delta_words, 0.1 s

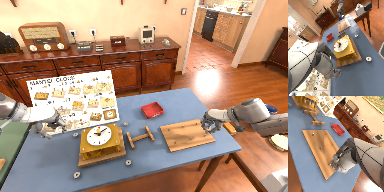R 323 569 462, -2 100 3, -72 -3 69, 3, tips 16 37 132, 18 65 133, 7 47 76, -11 43 68. L -363 478 365, 2 100 2, -85 3 -52, 21, tips 14 -24 134, 17 -77 136, 7 -47 80, -11 -44 71. Base. Camera 637, 0 61 79, 100 0 0

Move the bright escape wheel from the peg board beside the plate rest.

R up 3 tipaway 0 close 3t500512497i501490497m500500497r500500497 L right 0 tipaway 0 open 1t500500500i500501500m500500500r500500500 B500500500
